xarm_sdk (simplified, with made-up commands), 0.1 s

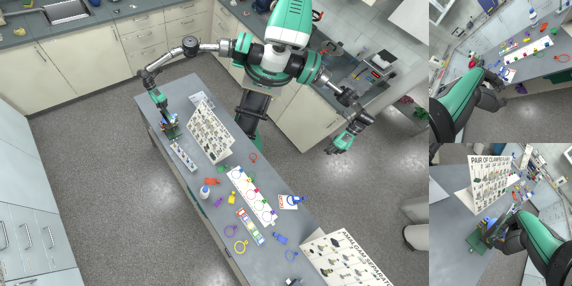R 416 -581 198, -1 -1 -100, 43 90 -2, 7, tips 15 31 124, 15 62 125, 7 44 74, -10 40 66, -21 39 59. L 468 401 321, 0 0 -100, -92 39 0, 18, tips 15 -31 124, 23 -64 125, 6 -63 125, -10 -40 66, -22 -39 59. Base. Camera 1100 -163 1214, -46 -3 -88, -26 96 10
right.set_servo_cartesian([415.5, -581.3, 198.3, -179.1, -0.1, 154.8])
right.set_gripper_position(60)
right.move_thumb(14.9, 31.2, 124.3)
right.move_index(15.5, 62.3, 125.5)
right.move_middle(6.5, 43.7, 74.4)
right.move_ring(-9.5, 40.1, 65.8)
right.move_little(-21.2, 39.2, 59.4)
left.set_servo_cartesian([468.5, 401.4, 321.0, 180.0, 0.1, -112.8])
left.set_gripper_position(158)
left.move_thumb(15.1, -30.6, 124.1)
left.move_index(23.3, -63.7, 125.5)
left.move_middle(6.4, -63.3, 125.2)
left.move_ring(-9.7, -40.2, 66.1)
left.move_little(-21.5, -38.9, 59.3)
base.move(0.0, 0.0, 0.0)

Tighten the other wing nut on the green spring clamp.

right.set_servo_cartesian([413.8, -581.9, 199.0, -179.5, 0.2, 130.3])
right.set_gripper_position(0)
right.move_thumb(14.9, 34.2, 123.3)
right.move_index(15.5, 59.3, 124.5)
right.move_middle(5.5, 43.7, 74.4)
right.move_ring(-10.5, 40.0, 65.8)
right.move_little(-20.6, 38.6, 59.2)
left.set_servo_cartesian([467.5, 401.3, 321.5, 180.0, 0.1, -112.8])
left.move_thumb(15.1, -29.9, 124.2)
left.move_index(23.7, -64.0, 125.5)
left.move_ring(-9.8, -40.3, 65.9)
left.move_little(-21.1, -39.2, 59.4)
base.move(0.1, 0.0, 0.0)
